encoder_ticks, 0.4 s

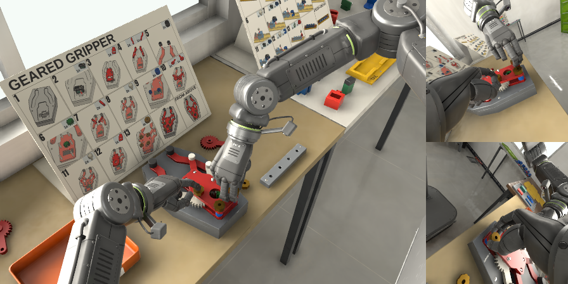R joints 103 45 -116 110 122 -45 -51, 432 -90 76, 0 -3 -100, -14 99 -3, 15, tips 15 26 104, 20 53 104, 6 54 105, -8 35 48, -18 35 43. L joints 69 34 -77 89 112 -53 -35, 495 2 66, -21 -26 -94, -20 95 -22, 0, tips 27 -65 79, 24 -92 102, 4 -33 53, -8 -32 49, -19 -32 46. Torso joints 604. Base. Camera 200 315 701, 40 -57 -72, -81 -59 1
3225,2564,729,3301,3436,1533,1463,15,15,26,104,20,53,104,6,54,105,-8,35,48,-18,35,43,2835,2435,1170,3060,3323,1439,1649,0,27,-65,79,24,-92,102,4,-33,53,-8,-32,49,-19,-32,46,604,0,0,2048

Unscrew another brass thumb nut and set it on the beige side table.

3163,2405,789,3078,3583,1160,894,0,11,34,101,19,51,104,6,48,103,-8,36,47,-18,35,43,2836,2433,1164,3058,3317,1439,1654,0,27,-65,79,21,-84,105,4,-33,53,-8,-32,50,-18,-32,46,605,0,0,2048
